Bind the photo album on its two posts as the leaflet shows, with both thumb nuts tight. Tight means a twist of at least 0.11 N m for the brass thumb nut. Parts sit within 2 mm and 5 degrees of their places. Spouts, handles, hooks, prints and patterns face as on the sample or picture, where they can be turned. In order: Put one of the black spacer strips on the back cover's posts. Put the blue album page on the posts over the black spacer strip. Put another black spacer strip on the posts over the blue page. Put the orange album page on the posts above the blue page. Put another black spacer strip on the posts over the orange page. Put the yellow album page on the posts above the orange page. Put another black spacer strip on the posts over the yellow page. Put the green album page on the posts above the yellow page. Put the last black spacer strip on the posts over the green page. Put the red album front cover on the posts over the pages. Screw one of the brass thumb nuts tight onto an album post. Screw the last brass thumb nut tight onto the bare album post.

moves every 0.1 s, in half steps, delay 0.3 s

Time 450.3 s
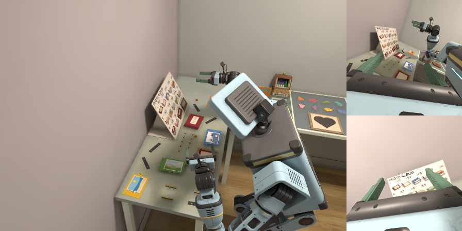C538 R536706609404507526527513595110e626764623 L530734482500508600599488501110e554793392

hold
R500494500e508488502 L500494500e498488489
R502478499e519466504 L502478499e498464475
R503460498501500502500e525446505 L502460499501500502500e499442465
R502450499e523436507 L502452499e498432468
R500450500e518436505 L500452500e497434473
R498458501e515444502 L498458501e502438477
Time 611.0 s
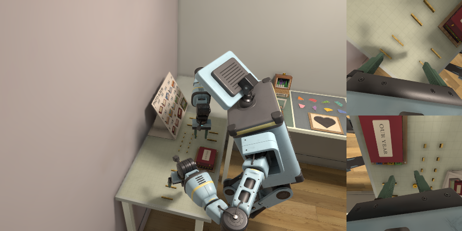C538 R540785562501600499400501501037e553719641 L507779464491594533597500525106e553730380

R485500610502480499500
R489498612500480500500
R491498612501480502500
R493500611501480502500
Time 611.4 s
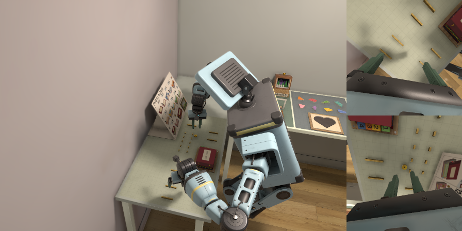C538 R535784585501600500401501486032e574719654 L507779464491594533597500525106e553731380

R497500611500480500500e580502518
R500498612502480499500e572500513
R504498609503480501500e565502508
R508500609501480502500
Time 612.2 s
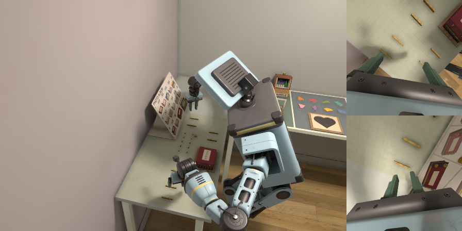C538 R534784634500600499409500458032e608721662 L507779464491594533597500525106e553730380

R524500608502480499500
R526500607500480500500
R525508605500480500500
R523518599501482502500
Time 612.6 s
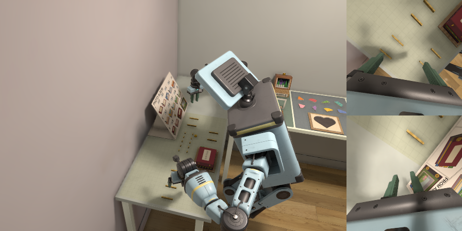C538 R539783658500600500416500445032e617722661 L507779464491594533597500525106e553730380

R519532578503484501500
R514540555502486499500
R507538529502490499500
R502528511
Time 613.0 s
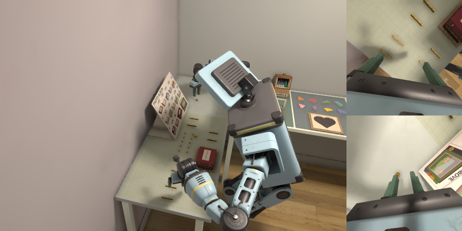C538 R544786680500600499425499434032e619722661 L507779464491594533597500525106e553730380

R500518500501498502500
R500510500
R500504500
hold
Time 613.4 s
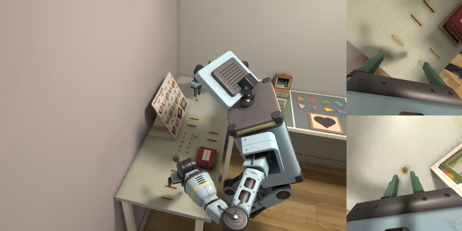C538 R545793686500600499429500430032e617722661 L507779464491594533597500525106e553730380

hold
hold
hold
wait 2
R500502500
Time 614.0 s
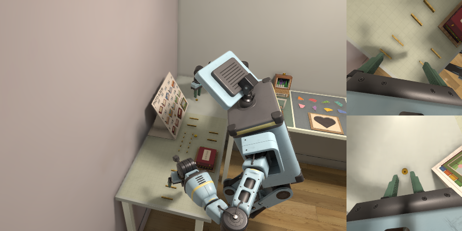C538 R545794686500600500429499430032e617722661 L507779464491594533597500525106e553730380

R499508498
R499512498
R497512499
R500510500
R500510500
R500512500
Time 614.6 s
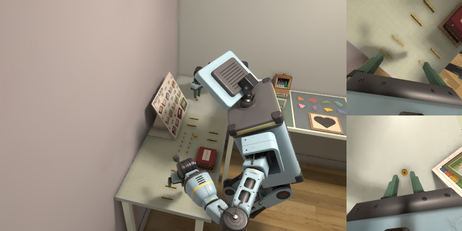C538 R545796685500600500429499430032e616722661 L507779464491594533597500525106e553730380

R499512498
R500512500
R500512500
R500512500501500497500
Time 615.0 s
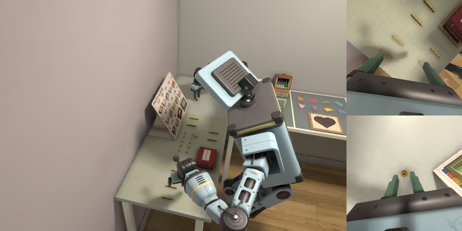C538 R545799685500600500429499430032e616722661 L507779464491594533597500525106e553730380

R499510498
R500510500500500500500
R500510500
R500508500
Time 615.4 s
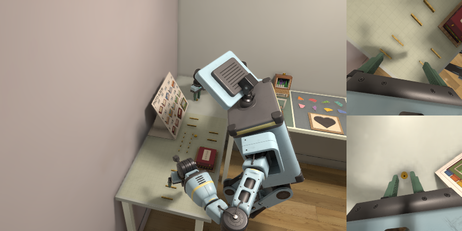C538 R545801685501600500429500430032e615723661 L507779464491594533597500525106e553730380

R500506500
R500506500
R500508500
R500508500
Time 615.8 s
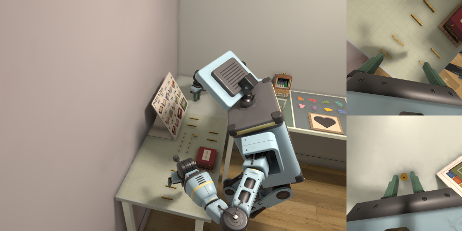C538 R545803685500600500429500430032e614723661 L507779464491594533597500525106e553730380

R500506500
R500500500
hold
hold
hold
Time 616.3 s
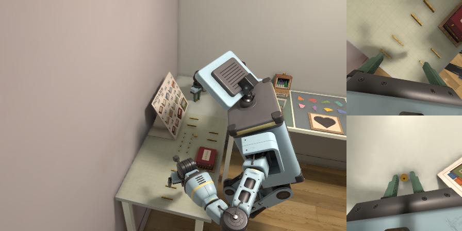C538 R545804685500600500429500430032e614723662 L507779464491594533597500525106e553730380

hold
hold
R500496500
R500494500501500502483
R500494500
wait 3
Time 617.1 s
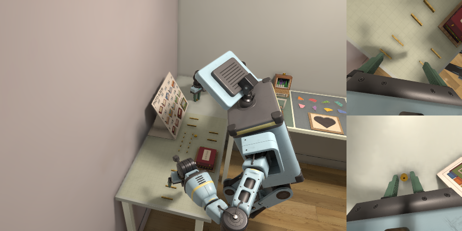C538 R545803685500600500429500430025e614723661 L507779464491594533597500525106e553730380

hold
R500492500
R502482499
R500466493500498500500
R500452481500496500500
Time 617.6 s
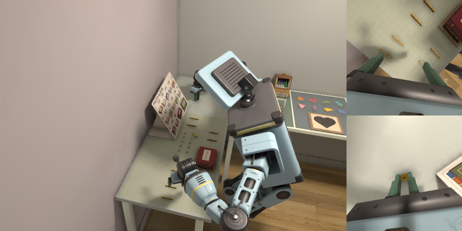C538 R545802685500600500429500430018e615723661 L507779464491594533597500525106e553730380

R497448454500494500500
R496454427499494498500
R495468406499492498500
R494480397500490500500
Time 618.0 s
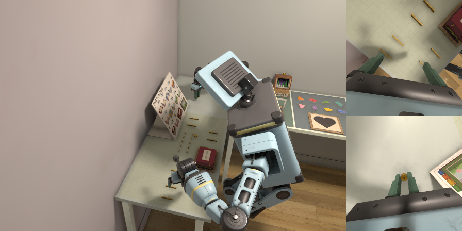C538 R545793680499600500431500428018e619722661 L507779464491594533597500525106e553730380

R492488391500490500500
R494492390497492499500
R494492390497492499500
R494494390499490498500
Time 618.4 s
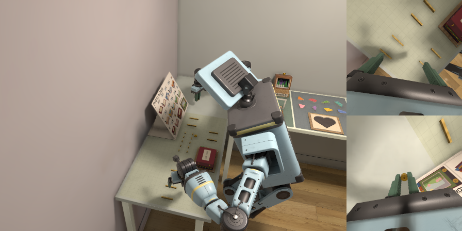C538 R544788658500600501436501423018e620721661 L507779464491594533597500525106e553730380

R492494391500490500500
R491492389498490501500
R493492388497492499500
R494492390499492498500e426502500
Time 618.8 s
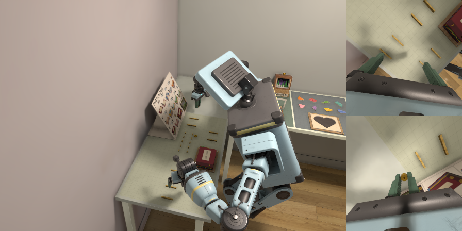C538 R542786634500600501441500419018e614721662 L507779464491594533597500525106e553730380

R494494390500490500500e419496495
R490492392500490500500
R492492391499490498500
R494492390497490499500
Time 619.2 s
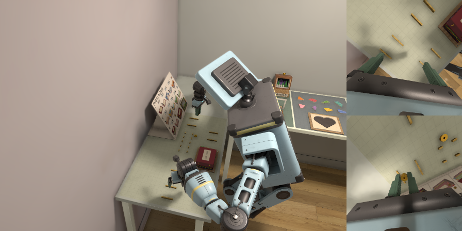C538 R541784610500600501447500415018e599722661 L507779464491594533597500525106e553730380

R494492390498492501500
R492492391500492500500
R494492390500490500500e386496440
R492492391498490501500e393492429
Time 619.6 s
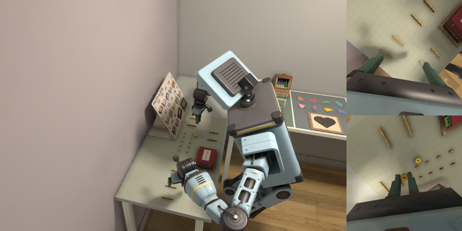C538 R540783589500600500452500412018e582722657 L507779464491594533597500525106e553730380

R492492391498492501500
R494492390499492498500
R495494392499490498500
R494492390498490501500
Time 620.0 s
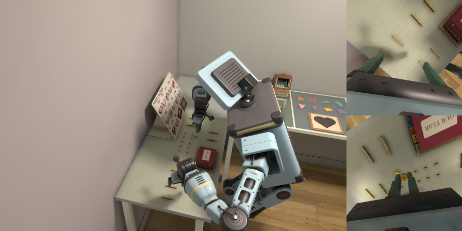C538 R538781562499600500459500409018e551722639 L507779464491594533597501525106e553730380

R494492390498492501500e435494392
R492494391500492500500e446494390
R491504394500490500500e457500392
R494514402498490501500
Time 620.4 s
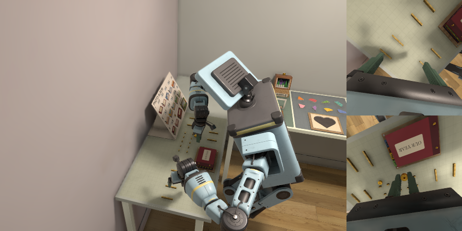C538 R537779538500600500465500406018e534722616 L507779464491594533597500525106e553731380

R495530422498492501500
R497540447498494501500
R499538472
R499528491500498500500
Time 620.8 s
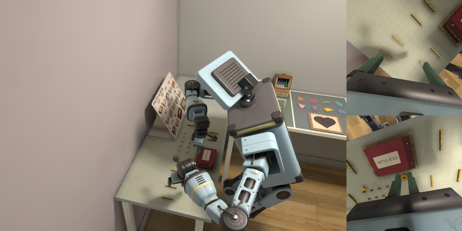C538 R536782518500600500472500404018e527724595 L507779464491594533597500525106e553730380

R500518500
R498510501
hold
hold
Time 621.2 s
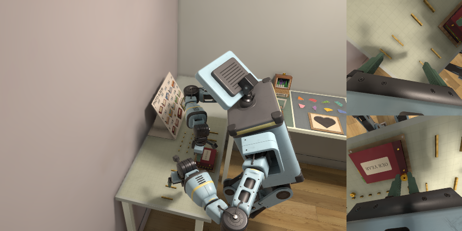C538 R536789514500600500474500404018e527728591 L507779464491594533597500525106e553730380

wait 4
R504512500
R507522500
R506522501
R503516501
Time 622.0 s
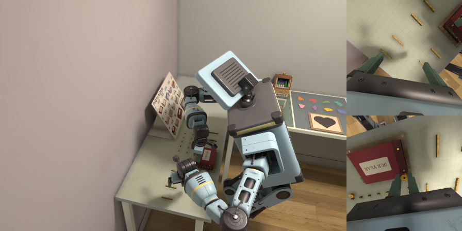C538 R535790514500600500473500404018e527729591 L507779464491594533597500525106e553730380

R500508500
hold
hold
hold
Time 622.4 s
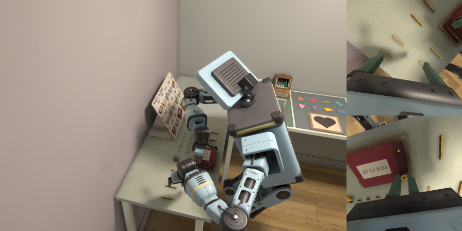C538 R537794514500600500473500404018e527731591 L507779464491594533597500525106e553730380

R500502500
R500504500498500501500
R500506500
R500508500
R500508500
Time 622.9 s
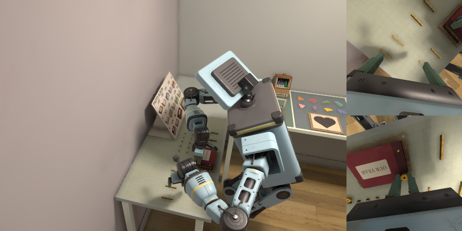C538 R536794514500600500474500404018e527731591 L507779464491594533597500525106e553730380

R500506500
R500504500
R500506500
hold
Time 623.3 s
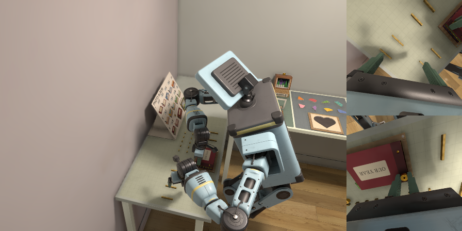C538 R536796514500600499473499404018e527732591 L507779464491594533597500525106e553730380

R500500500
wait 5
R500502500500516500504
R500502500500536500500
R500502500500566500500
R500502500499590498500
